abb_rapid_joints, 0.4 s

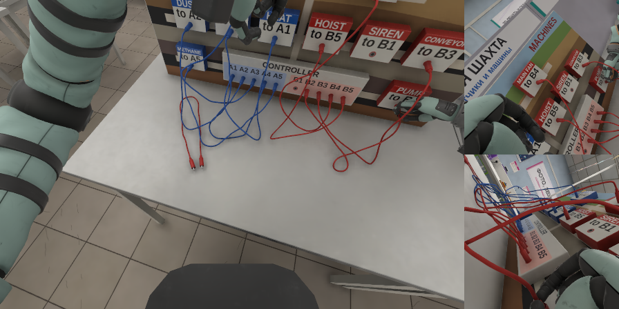R joints 84 83 -118 61 14 75 19, 571 -464 80, 49 33 -81, 35 77 53, 0, tips 15 32 90, 16 45 92, 6 38 52. L joints 88 27 -24 114 -162 117 172, 469 -46 355, 23 -21 -95, -60 74 -31, 6, tips 15 -25 90, 15 -53 92, 6 -36 62. Torso joints 180. Base. Head 0 46. Camera 178 -2 501, 52 0 -85, 0 -100 0
T_ROB_R: MoveAbsJ [83.5,83.3,-118.3,60.9,14.4,74.9,18.7], vmax, fine, tool0;
T_ROB_R: g_MoveTo 0.0;
T_ROB_R: Set_thumb [15.0,32.2,90.5];
T_ROB_R: Set_index [15.6,44.9,92.4];
T_ROB_R: Set_middle [5.7,38.2,52.3];
T_ROB_L: MoveAbsJ [87.6,26.8,-24.4,114.2,-162.4,117.0,172.5], vmax, fine, tool0;
T_ROB_L: g_MoveTo 6.4;
T_ROB_L: Set_thumb [14.6,-25.5,90.2];
T_ROB_L: Set_index [14.9,-53.0,91.7];
T_ROB_L: Set_middle [5.7,-36.0,62.1];
Set_torso [179.7];
Set_base [0.0,0.0,0.0];
Set_head [0.0,46.4];

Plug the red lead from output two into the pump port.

T_ROB_R: MoveAbsJ [83.6,83.4,-118.3,60.9,14.4,74.8,18.8], vmax, fine, tool0;
T_ROB_R: g_MoveTo 6.1;
T_ROB_R: Set_thumb [14.6,25.6,90.3];
T_ROB_R: Set_index [15.0,53.4,91.5];
T_ROB_R: Set_middle [4.7,37.5,60.6];
T_ROB_L: MoveAbsJ [87.6,26.9,-24.4,114.3,-162.4,117.1,172.5], vmax, fine, tool0;
T_ROB_L: g_MoveTo 6.9;
T_ROB_L: Set_thumb [15.2,-25.0,90.5];
T_ROB_L: Set_index [14.9,-52.9,91.8];
T_ROB_L: Set_middle [5.7,-36.0,62.3];
Set_base [-0.2,0.1,0.0];
